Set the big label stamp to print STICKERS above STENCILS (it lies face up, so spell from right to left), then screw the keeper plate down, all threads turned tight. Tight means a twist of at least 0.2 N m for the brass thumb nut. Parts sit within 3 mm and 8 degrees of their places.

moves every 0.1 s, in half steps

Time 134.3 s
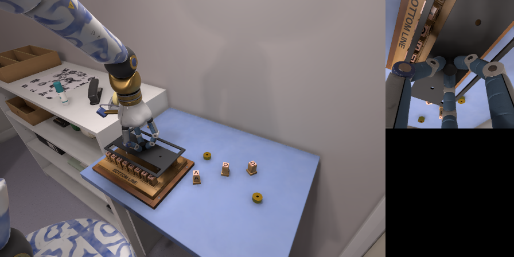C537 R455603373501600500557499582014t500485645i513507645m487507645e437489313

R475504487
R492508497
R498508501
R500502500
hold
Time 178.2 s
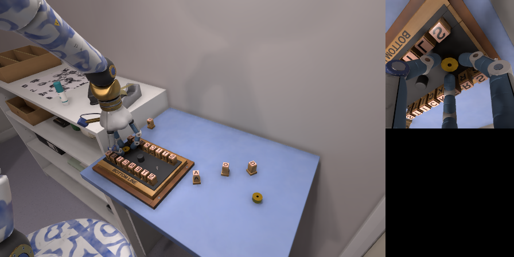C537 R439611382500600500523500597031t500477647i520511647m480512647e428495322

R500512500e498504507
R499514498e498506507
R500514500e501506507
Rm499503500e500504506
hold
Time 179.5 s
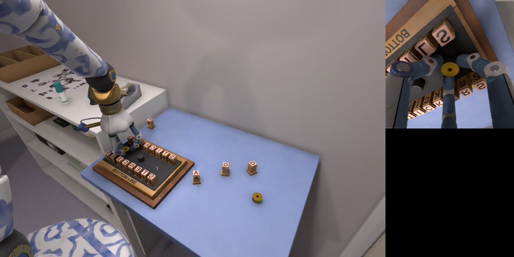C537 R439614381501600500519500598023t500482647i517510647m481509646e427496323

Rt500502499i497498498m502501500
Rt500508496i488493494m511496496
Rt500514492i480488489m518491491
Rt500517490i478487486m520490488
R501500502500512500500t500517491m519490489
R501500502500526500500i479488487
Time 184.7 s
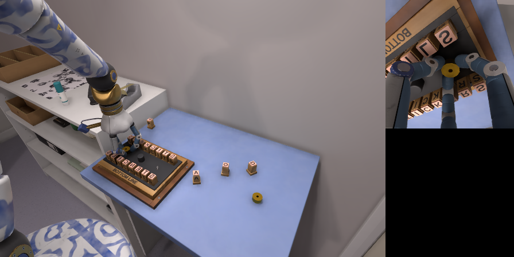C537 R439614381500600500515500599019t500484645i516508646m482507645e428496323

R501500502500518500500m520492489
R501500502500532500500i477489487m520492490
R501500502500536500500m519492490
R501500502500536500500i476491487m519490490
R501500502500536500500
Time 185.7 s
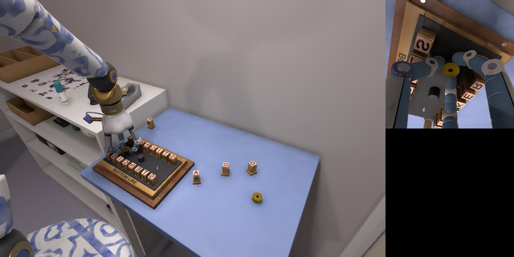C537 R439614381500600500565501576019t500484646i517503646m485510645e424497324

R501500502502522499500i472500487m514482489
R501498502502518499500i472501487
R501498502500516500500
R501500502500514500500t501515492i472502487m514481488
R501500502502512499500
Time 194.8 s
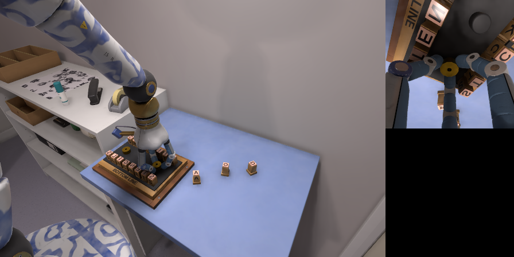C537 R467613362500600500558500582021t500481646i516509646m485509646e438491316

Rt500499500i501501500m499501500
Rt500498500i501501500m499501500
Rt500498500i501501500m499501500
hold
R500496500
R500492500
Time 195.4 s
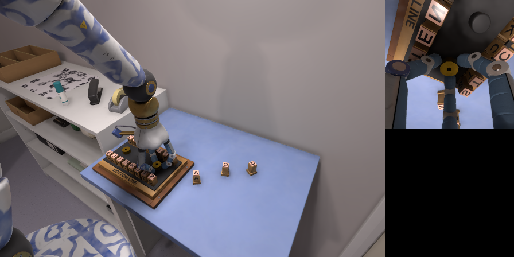C537 R467613362500600500558500582026t500478646i518510646m483510646e438490316

R499482498i501500500m498501500
R499474498i501501500
R500480500t500499500i502501500m498501500
hold
hold
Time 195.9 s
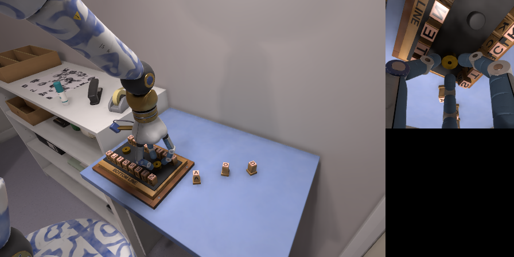C537 R467609362500600500558500582029t500477646i520511646m481511646e437489312

hold
R500500500500454500500t500502500i499500500m501499500
R500502500500408500500t500505500i496498500m503498500
R500502500500392500500
R500502500500390500500t500505500i496498500m503498500
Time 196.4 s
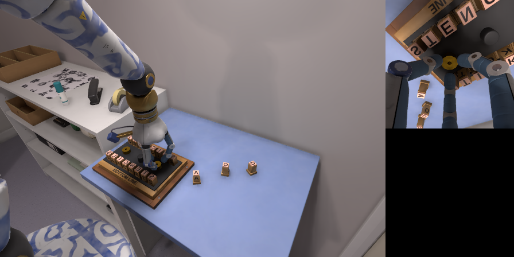C537 R467609362500600500507500600024t500481646i518510646m483510646e440488312

R500500500500390500500t500501500i499500500m501500500
R500500500498390501500t500504499i495497498m505497498
R499500498498392501500t500501500i499499500m501499500e515500495
R500500500500392500500t500502499i498499499m502499499
R500500500500392500500t500505498i493496497m506496497
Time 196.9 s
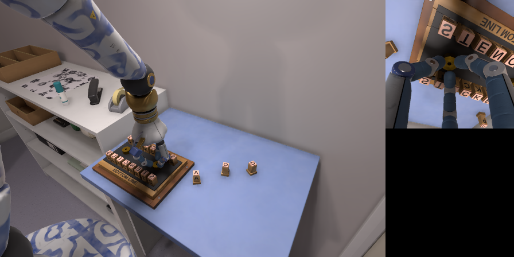C537 R466609362500600500418500557016t500484646i514508646m486508646e446488310

R500500500500392500500t500500501i500500501m499500500
R500502500501390502500t500503499i496498499m503498499
R499504498501398502500t500497501i503502502m497502502
R500508500500442500500m498501502
R500510500500498500500t500497501i505502502
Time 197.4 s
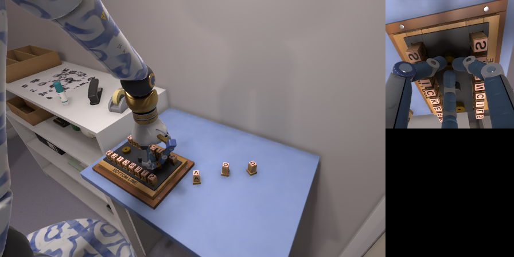C537 R466610362500600500403500475011t500486646i510507645m488507645e451488308

R500510500500554500500i506501503
R502510499500596500500t500499501i506502503m497502503
R502510499499614498500i507503504m496502504
R502510499497620500500t500499501m495502504e473504518
R502512499498620501500i508504505m494502504e473506518
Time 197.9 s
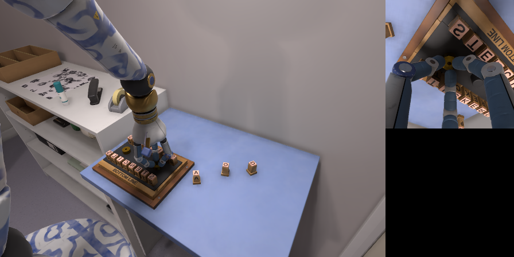C537 R467610362500600500414500551012t500484647i512506645m489508645e446488310

R500512497500620500500m493502503
R500512497499620498500i508505504m492502504
R499512498497620500500i509506504m492502504
R499512498497620500500i510506505m491502504
R499512498499620498500i511506505
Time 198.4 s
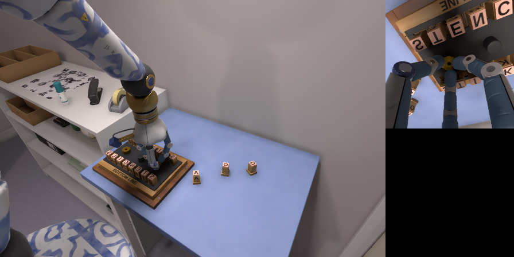C537 R467610362500600501507499600013t500483647i512507645m489508645e440489312

R499512498500618500500i511506505m490502505
R500512500498618501500i512507505m489502505
R500512500498620501500e469512522
R500512500500620500500i512507505m488502505e466512522
R499512498500620500500i513507505
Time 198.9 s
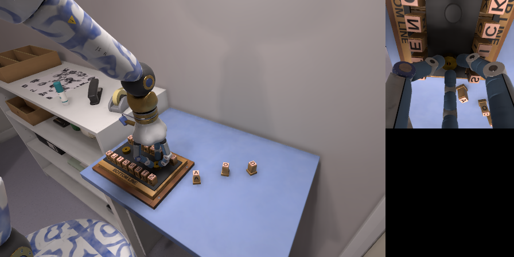C537 R467610362500600501592500540020t500483647i520512649m488508646e432490315

R499512498500620500500i497498499m488503505
R499512498500620500500i493496497m487503505
R498512501500618500500i492496497
R498512501500618500500m486503505
R498510501502620499500
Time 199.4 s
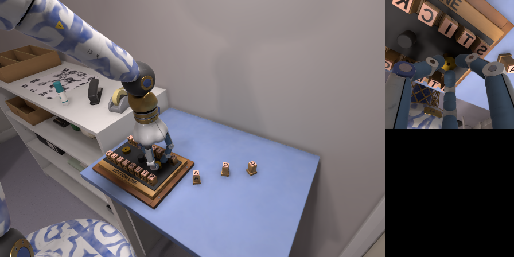C537 R467610362500600499577499436017t500483647i515509647m487508646e424493319

R497510500502620499500m486503505e457524521
R497510500503612500500m486504505e457524521
R498510501503570500500e473516515
R498510501502526499500e491508508
hold
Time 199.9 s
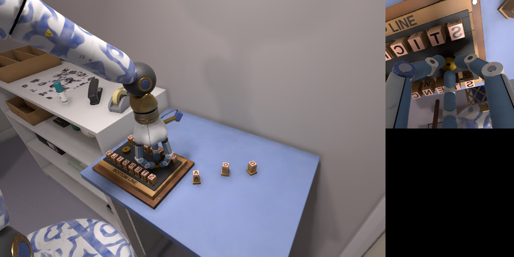C537 R467610362499600500513500401017t500483647i514508647m486508646e417497322

Rm486504506
hold
R498504501502492499500m485504506
R497498503502476499500
R497498503500440500500m488504505
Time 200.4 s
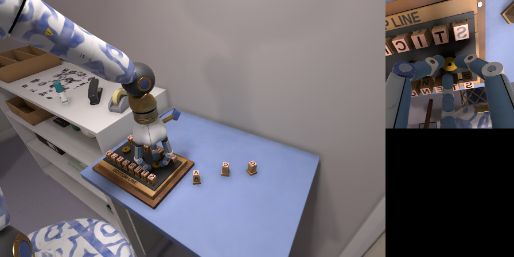C537 R466610362500600500522500402024t500483647i514508647m476510651e417497322

R500496500500406500500m507499498
R502498499500388500500m510498496
R500500500500386500500m511498496
R500500500500384500500m506498497
R500500500500384500500
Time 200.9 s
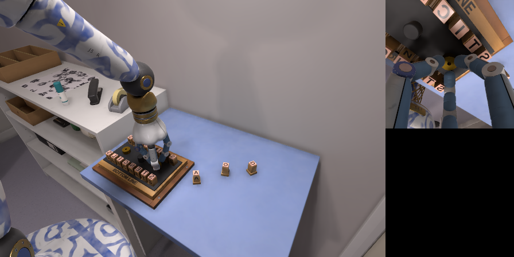C537 R466610362501600500597500477017t500483647i514508647m485508647e427492317

R500500500498384501500e528492489
R500500500498386501500
R500500500498386501500
R500498500501386502500
R500500500500386503500
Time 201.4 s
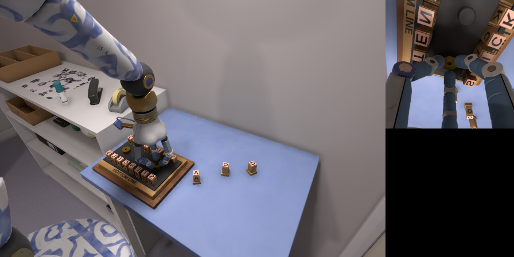C537 R466609362500600500566500576017t500483647i514508647m486508646e435489314

R500500500498384501500
R500500500500386500500
R500500500500386500500e516498494
R500500500500386500500
R500500500498386501500
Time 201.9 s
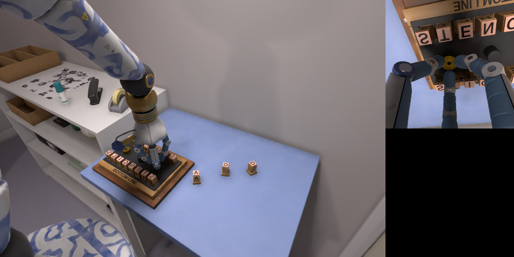C537 R466610362500600500464500593017t500483647i514508647m486508646e441489311

R499500498498384501500
R500500500501384502500
R500502500501384502500
R500504500500394500500
R500508500500440500500
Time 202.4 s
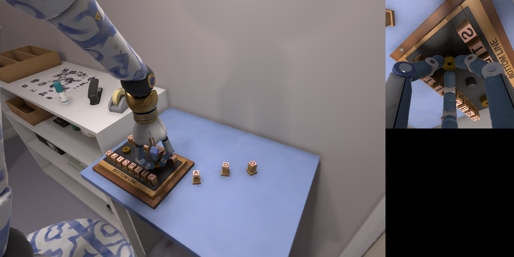C537 R467610362500600500402500518017t500483647i514509647m486508646e447488309

R500510500500496500500
R500508500500554500500t500501499
R500508500500596500500i501500500e475502514
R500508500500616500500
R500506500499620498500
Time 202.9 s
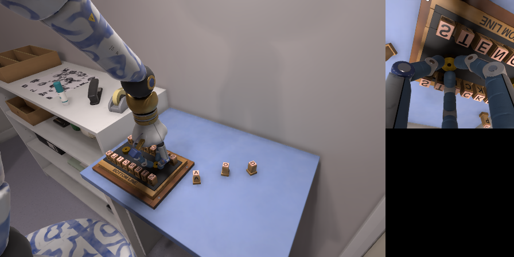C537 R466610362500600500434500575017t500483646i514508646m486508646e444489311

R502506499499620498500m499500501
R500506500500620500500i501500501
R500506500500620500500t500501500
R500506500500620500500
R500506500499620498500
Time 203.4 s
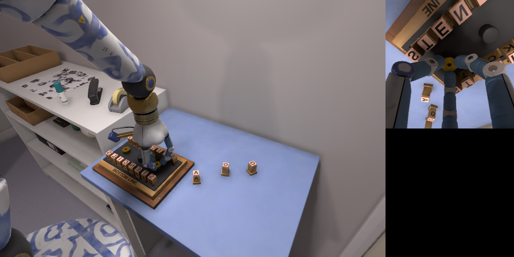C537 R467611362500600500537500593017t500483646i514508646m486509647e438489314

R500506500499620498500i501501502
R500506500502620499500e465508515
R500506500502622499500
R500506500500620500500
R500506500500620500500t500501500
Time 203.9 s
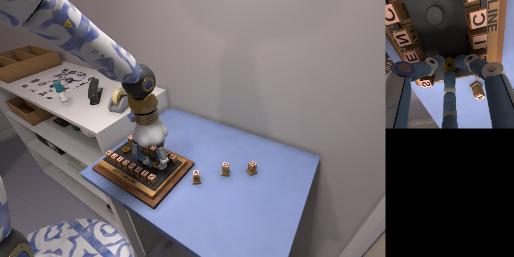C537 R467611362500600500600500508017t500483647i514508647m485509647e430491317

R500506500499620498500
R500506500499620498500i502501501
R500506500502620499500
R501504502502618499500e456522520
R501504502500620500500m500499499
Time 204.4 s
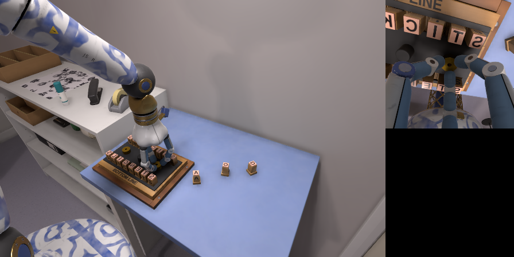C537 R466611362500600500553500415017t500483647i515508647m485509647e421495321

R501504502500620500500
R501504502502620499500t500501500i501501501
R501504502500610497500
R501502502499572498500
R501502502500528500500i499500500m501498500
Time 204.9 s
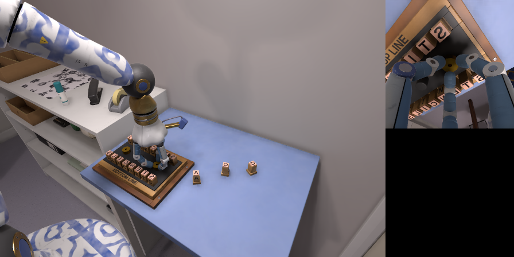C537 R466611362500600500471500404019t500484646i516510648m485509646e411501325

hold
Ri499499499
R500502500500500500500i498498499m502498500
R500496500500492500500
R501492502500476500500i498498499m502498500
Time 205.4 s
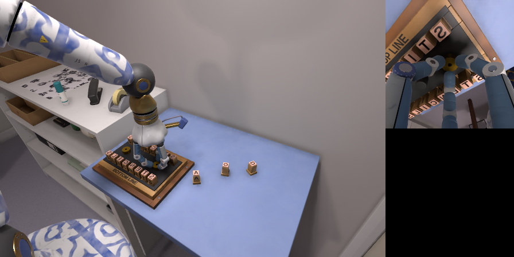C537 R466610362500600500476500403017t500484647i515509647m485508647e411501325

R501494502500440500500
R500496500500406500500t500499500
R500498500500392500500i500501500m500501500
R500500500500388500500e534480484
R500500500500388500500
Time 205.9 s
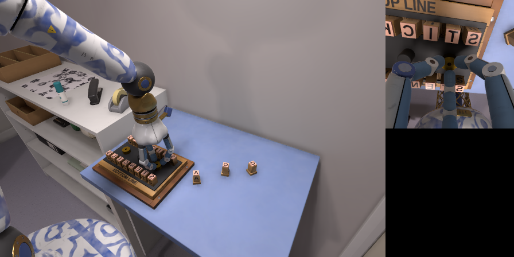C537 R466610362500600500562500421016t500483647i514509647m486508647e419495320

R500500500500388500500
R502498499498386501500
R500498500498386501500
R498500501501386502500
R499500498500386503500e526492490
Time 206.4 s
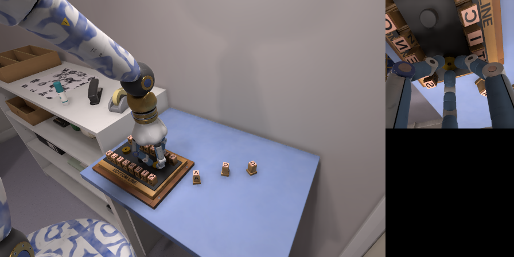C537 R466610362500600500599500517017t500483647i514509647m486508647e429491316

R502500499498388501500
R500500500500388500500
R500500500500388500500
R500500500500388500500
R500500500498388501500
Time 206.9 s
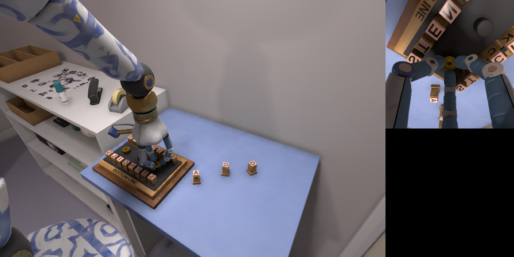C537 R467610362500600500542500591017t500483647i514509647m486508647e436489313

R500500500498386501500
R500500500500386500500
R500500500501388502500
R499500498498386501500e517498496
R500500500498388501500
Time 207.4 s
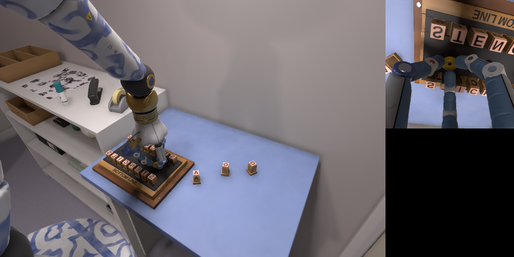C537 R466610362500600500432500574017t500483647i514509647m486508647e443488311

R500502500500388500500
R500504500501396502500
R500506500500440500500
R500510500500494500500i501499500
R500508500500554500500m499500500
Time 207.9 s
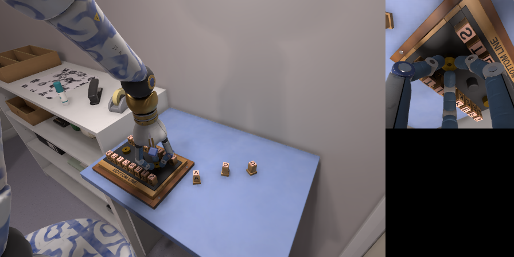C537 R466611362500600500404500527017t500483647i514509646m486508647e447489310

R500508500500598500500m499501500
R500508500500616500500m499500500
R502506499500618500500t500501500e471506515
R499506498499618498500
R499506498499620498500
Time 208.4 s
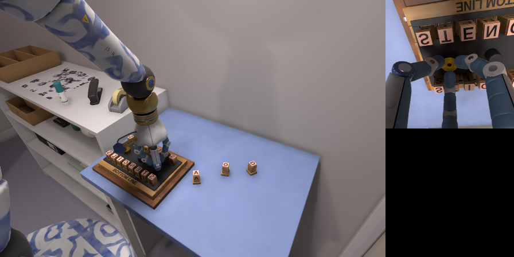C537 R466611362500600500480500598017t500483647i514508646m486509646e440489313

R500506500500620500500
R500506500500620500500
R500506500500618500500
R500506500500620500500
R500506500499622498500i500499501
